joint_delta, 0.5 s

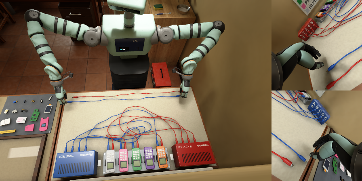R joints 38 120 -51 128 75 -32 61, 409 -418 71, 0 0 -100, 100 -1 0, 18, tips 13 24 105, 20 54 105, 6 55 105. L joints 48 106 -49 139 71 -60 86, 410 321 71, 0 0 -100, -100 1 0, 18, tips 13 -24 104, 20 -55 105, 5 -55 105. Torso joints 201. Base. Camera 851 -48 892, -51 7 -86, 8 100 4

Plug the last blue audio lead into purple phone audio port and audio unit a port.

R500503499503498503502501t500500500m500500500 L501500501502501497500501t500500500i500500500 B481500500
